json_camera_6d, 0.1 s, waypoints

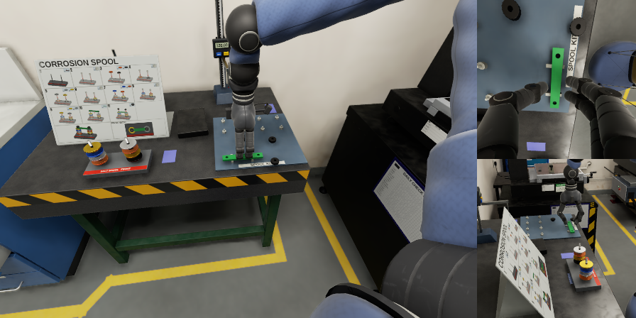R 13 -35 718, 0 73 69, 11 68 -72, 31, tips 0 -27 176, 15 26 178, -15 26 178. Base. Camera 531, 0 -72 -69
{"arm": {"position": [0.013, -0.035, 0.718], "rotation": [0.993, -0.078, 0.084, 0.114, 0.684, -0.720], "gripper": 0.031, "thumb": [0.000, -0.027, 0.176], "index": [0.015, 0.026, 0.178], "middle": [-0.015, 0.026, 0.178]}, "base": [0.000, 0.000, 0.000]}

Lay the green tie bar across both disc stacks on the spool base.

{"arm": {"position": [0.013, -0.035, 0.718], "rotation": [0.994, -0.081, 0.078, 0.113, 0.685, -0.720], "gripper": 0.032, "thumb": [0.000, -0.028, 0.177], "index": [0.015, 0.026, 0.178], "middle": [-0.015, 0.027, 0.178]}, "base": [0.000, 0.000, 0.000]}
